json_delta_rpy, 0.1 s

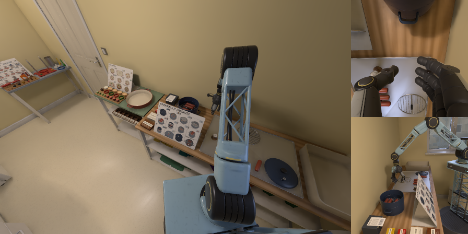R 744 -271 165, -2 2 -100, 77 -64 -3, 42, tips 0 -40 176, 30 27 178, 0 25 178, -30 27 178. Base. Camera 18 193 933, 66 -9 -74, -13 -99 0

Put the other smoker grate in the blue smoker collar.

{"arm": {"position": {"x": -13.4, "y": -18.5, "z": -4.7}, "grip": 0.19, "thumb": {"thumb_x": 0.0, "thumb_y": 3.4, "thumb_z": 0.1}, "index": {"index_x": 0.0, "index_y": -2.0, "index_z": 0.0}}}
